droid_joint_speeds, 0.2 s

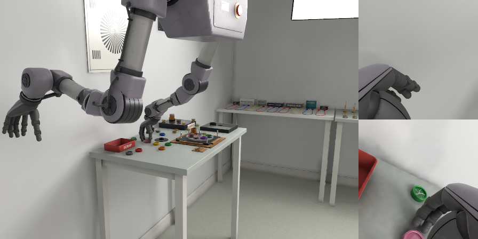R joints 22 7 45 -2 -31 15, 568 -368 17, 0 0 -100, 97 -24 0, 42, tips 15 18 124, 23 75 126, 5 75 125, -11 40 66, -27 38 59. L joints 5 9 102 8 -70 2, 511 317 190, 0 0 -100, -100 0 0, 96, tips 15 12 123, 26 -105 124, 5 -106 125, -16 -106 122, -40 -102 103. Torso joints 653. Base. Camera -478 850 434, 55 -81 -19, -83 -56 0

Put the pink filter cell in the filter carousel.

[0.00, 0.00, 0.00, 0.00, 0.00, 0.00, 0.60, 0.000, 0.010, 0.000, 0.001, -0.013, 0.000, 0.000, -0.010, 0.000, 0.000, 0.000, 0.000, 0.000, 0.000, 0.000, 0.00, 0.00, 0.00, 0.00, 0.00, 0.00, 0.00, 0.000, 0.000, 0.000, 0.000, 0.000, 0.000, 0.000, 0.000, 0.000, 0.000, 0.000, 0.000, 0.000, 0.000, 0.000, 0.000, 0.000, 0.000, 0.00]
